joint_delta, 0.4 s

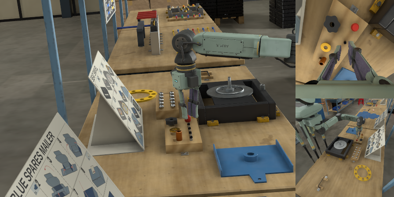R joints -72 102 85 90 78 95 40, 719 234 85, 0 0 -100, -87 -50 0, 20. Torso joints 619. Base. Camera 797 1758 614, 4 -96 -29, -100 -1 -9

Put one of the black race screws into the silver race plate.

R499490510507510489502500
